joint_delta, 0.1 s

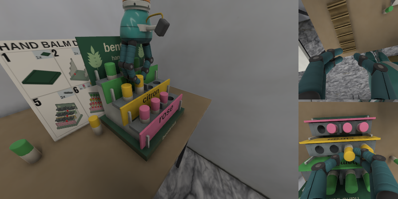R joints 93 60 -80 106 -85 80 133, 448 -161 186, -1 2 -100, -37 93 2, 19, tips 0 -18 146, 12 19 147, -12 18 147. L joints 102 119 -73 129 -64 96 -54, 270 399 342, 0 1 -100, 3 -100 -1, 26, tips 0 22 145, 12 -21 146, -12 -21 147. Torso joints 477. Base. Head -30 33. Camera 185 -44 291, 72 -42 -55, -50 -87 0

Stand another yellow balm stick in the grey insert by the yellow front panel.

R490497495502488490504485t500510496i500493498m500491497 L500500500500500500500501t500500500i500500500m500499500 B500500500
